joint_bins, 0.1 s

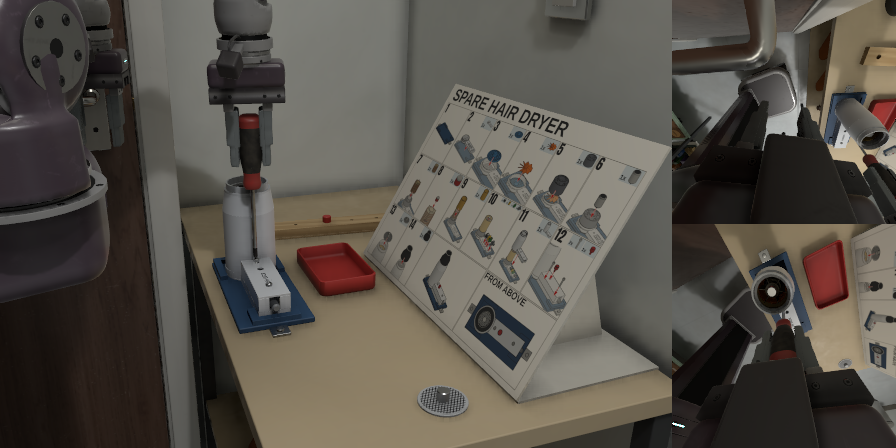R joints -37 22 27 90 0 39 -24, 387 58 199, 1 1 -100, 87 -49 0, 30. L joints 22 -8 33 134 0 21 38, 251 267 202, -1 0 -100, 86 -51 0, 43. Torso joints 738. Base. Camera -19 -718 429, 54 77 -35, 82 -57 0

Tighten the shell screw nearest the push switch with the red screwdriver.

128 129 128 127 128 129 83 0 128 128 128 128 128 128 128 117 128 128 128 128
